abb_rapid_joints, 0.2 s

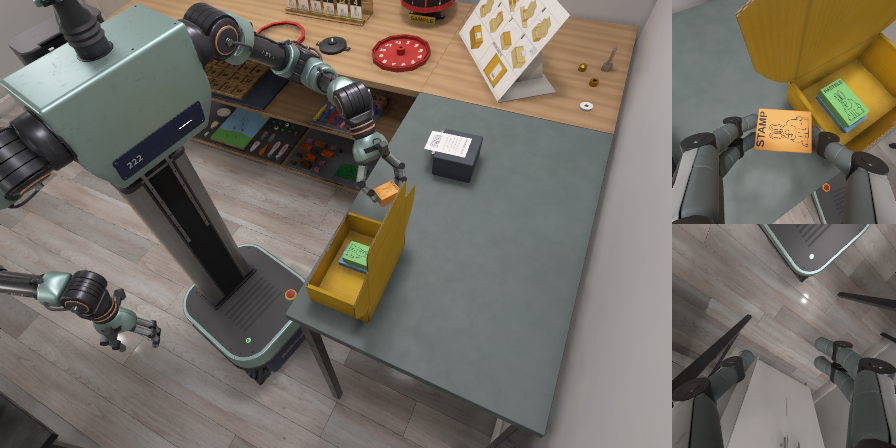R joints -53 51 137 23 -73 -14, 197 -340 793, 8 -7 -99, 62 78 0, 67, tips 0 -43 146, 12 41 147, -12 42 147. L joints -6 47 125 47 -72 95, 491 307 947, 55 -21 -81, -36 -93 0, 52, tips 0 34 146, 12 -34 147, -12 -34 147. Torso joints 732. Base. Camera 907 -240 1764, -45 39 -81, 76 64 -11
T_ROB_R: MoveAbsJ [-52.6,51.2,136.8,23.1,-73.0,-13.8], vmax, fine, tool0;
T_ROB_R: g_MoveTo 67.1;
T_ROB_R: Set_thumb [0.0,-42.7,145.6];
T_ROB_R: Set_index [11.5,41.4,146.7];
T_ROB_R: Set_middle [-11.5,41.5,146.6];
T_ROB_L: MoveAbsJ [-6.0,46.7,124.9,46.6,-71.9,94.7], vmax, fine, tool0;
T_ROB_L: g_MoveTo 51.5;
T_ROB_L: Set_thumb [0.0,34.4,145.6];
T_ROB_L: Set_index [11.5,-33.9,146.7];
T_ROB_L: Set_middle [-11.5,-34.5,146.9];
Set_torso [731.6];
Set_base [0.0,0.0,0.0];

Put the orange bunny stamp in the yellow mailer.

T_ROB_R: MoveAbsJ [-52.7,51.6,136.7,23.4,-72.7,-13.6], vmax, fine, tool0;
T_ROB_R: g_MoveTo 67.3;
T_ROB_R: Set_thumb [0.0,-42.9,145.6];
T_ROB_R: Set_index [11.5,41.3,146.7];
T_ROB_R: Set_middle [-11.5,41.2,146.6];
T_ROB_L: MoveAbsJ [-4.0,41.4,124.7,47.2,-75.8,86.7], vmax, fine, tool0;
T_ROB_L: g_MoveTo 36.6;
T_ROB_L: Set_thumb [0.0,25.4,144.2];
T_ROB_L: Set_index [11.5,-25.7,145.6];
T_ROB_L: Set_middle [-11.5,-28.2,146.4];
Set_base [0.1,0.1,0.0];
